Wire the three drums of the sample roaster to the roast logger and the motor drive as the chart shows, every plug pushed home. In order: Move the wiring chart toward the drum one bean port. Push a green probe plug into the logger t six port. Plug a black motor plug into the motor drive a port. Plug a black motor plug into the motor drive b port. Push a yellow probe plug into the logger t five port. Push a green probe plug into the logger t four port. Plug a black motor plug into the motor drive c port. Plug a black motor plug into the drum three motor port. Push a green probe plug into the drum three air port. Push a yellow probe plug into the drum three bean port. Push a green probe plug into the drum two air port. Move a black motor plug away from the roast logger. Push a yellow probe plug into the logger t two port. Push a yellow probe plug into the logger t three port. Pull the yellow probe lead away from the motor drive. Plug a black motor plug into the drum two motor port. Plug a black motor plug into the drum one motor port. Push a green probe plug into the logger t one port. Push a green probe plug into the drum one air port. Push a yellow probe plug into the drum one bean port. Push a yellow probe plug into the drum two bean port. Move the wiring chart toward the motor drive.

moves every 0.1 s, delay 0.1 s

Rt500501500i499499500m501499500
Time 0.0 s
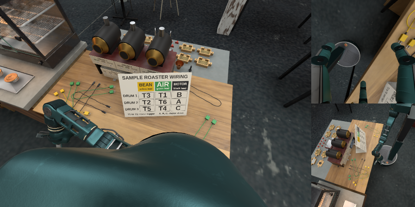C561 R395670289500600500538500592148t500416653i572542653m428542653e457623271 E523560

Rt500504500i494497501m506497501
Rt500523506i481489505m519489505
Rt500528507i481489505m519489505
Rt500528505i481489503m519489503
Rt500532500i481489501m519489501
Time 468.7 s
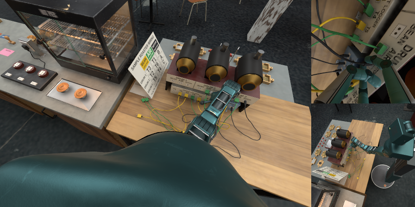C561 R596674359522576561526435571021t500530607i512507653m489507653e544620286 E519560

R501498501
R501499503
R502499505
R503498507
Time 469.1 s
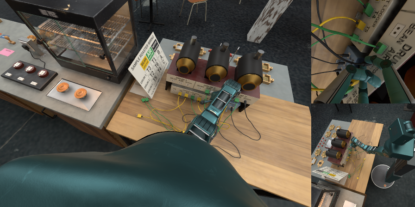C561 R596674360522576561526435572021t500530607i512507653m489507653e545619287 E519560

R503498508
R503498509
R503498510
R504498511t500499498
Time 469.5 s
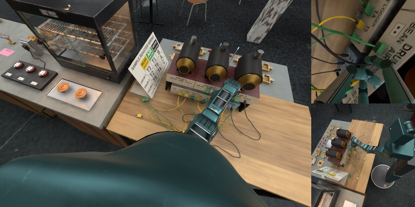C560 R597674361522577560526436572021t500530607i511506653m489507653e546618289 E519560

R504498512
R504497512
R504498511
Rt500500501
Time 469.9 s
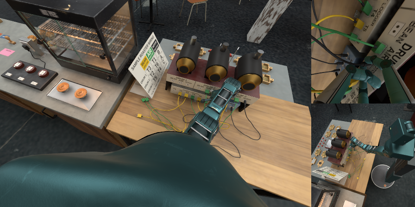C560 R597674362522577560526436572020t500529605i511506652m489507653e547616290 E519560

R503498509
R502499504
R500499500
R500499500
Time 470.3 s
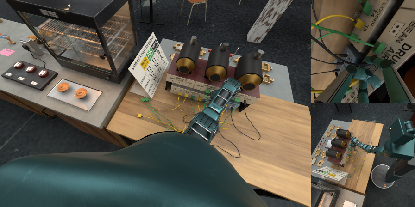C561 R597674361522576561526435571020t500529606i511507653m488507653e545618289 E519560

hold
hold
Rt500500498i504502499m496502499
Rt500500499i508504499m492504499
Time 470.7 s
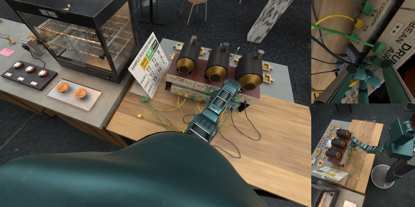C561 R597674361522576561526435571022t500529605i512507653m488507653e545618288 E519560

hold
Rt500500501i508505499m491505499
Rt500500502i505503501m495503501
Ri502501501m498501501
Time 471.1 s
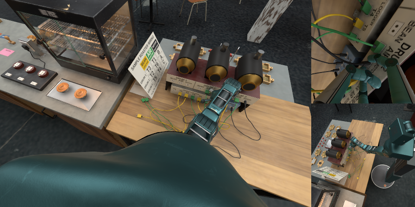C561 R597674361522576561526435571036t500529606i521512652m478513652e545618288 E519560

hold
Rm502499500
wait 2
R499496498
R499492496
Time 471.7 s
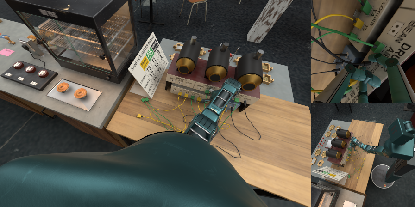C561 R597674361522576561526435571035t500529607i521512652m480512653e545618288 E519560

R498490493
R497490490500498500500
R497490485500494500500
R497490477501490500500
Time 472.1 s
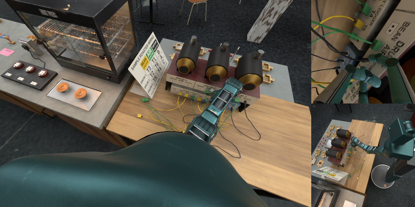C561 R595669356520576562523435572035t500529607i521512652m480512652e544621285 E519560

R497493464502483500500
R496496453503476500500
R495502447503472500500
R494508447502471500500
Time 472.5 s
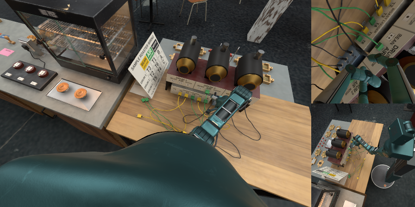C561 R594667341503574568504432574034t500529607i521512652m480512652e543629272 E519560

R493515451501470500500
R492522456501469500500
R491527460501469500500
R490530462500470500500
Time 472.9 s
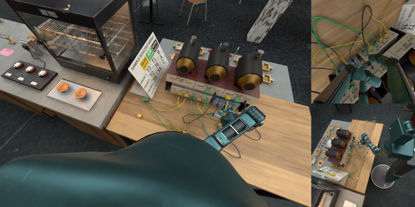C561 R590674321474572564473431567035t500529607i521512652m480512652e544632263 E519560

R489531464500470500500
R489531466500471500500
R490528469500474499500
R490525473499477499500
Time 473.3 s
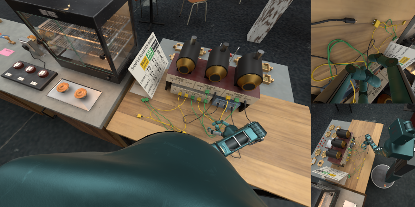C561 R585687306449571548448430549035t500529607i521512652m480512652e545632259 E519560

R491521478499480499500
R493517482500484500500
R495513486500488500500
R497509490500491499500
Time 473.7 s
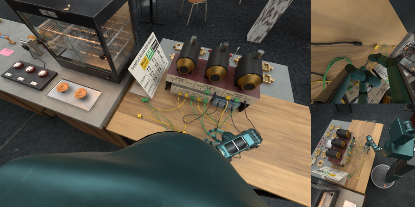C561 R581695296438571533437430533035t500529607i521512652m480512652e545632258 E519560

R498505494500495499500
R498503497499497500500
hold
R500500500
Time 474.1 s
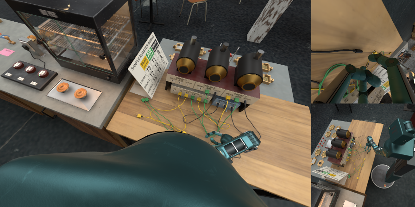C561 R580697294436572528434431529035t500529607i521512652m480512652e545632258 E519560

hold
hold
hold
R500500500i504503500m495503500
hold
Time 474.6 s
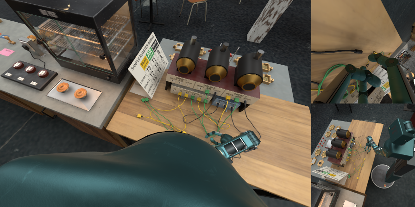C561 R580697294436572528434431529036t500529607i521512652m479512653e545632258 E519560

hold
hold
hold
hold
hold
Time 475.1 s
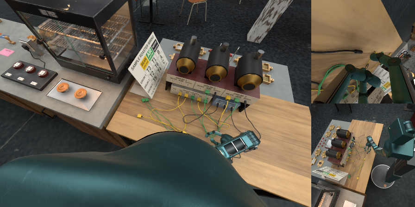C561 R580697294436572528434431529042t500529607i525514652m475514653e545632258 E519560

hold
hold
R499504500
R499509499500501500500
R498513499501502500500
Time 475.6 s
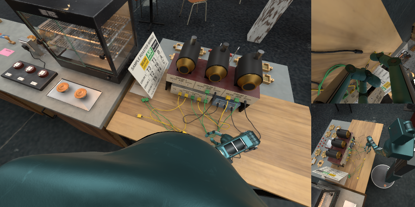C561 R580698294436572528434431529042t500529607i525514652m475515653e545632258 E519560

R498516499501502500500
R498517499500502500500
R500515500
R500513500
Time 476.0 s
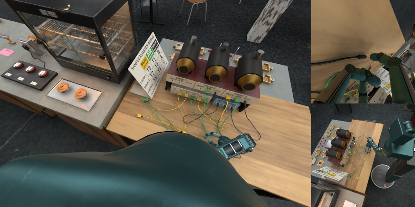C561 R579705294437572530435430531042t500529607i525514652m475515653e546632258 E519560

R500510500
R500506500
R500503500
hold
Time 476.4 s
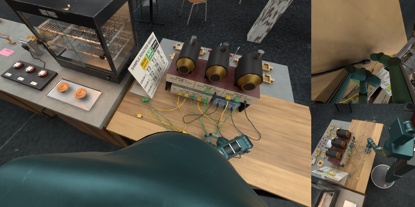C561 R579709293437572530435430531042t500529607i525514652m475515653e547631258 E519560

R500501500
hold
hold
hold
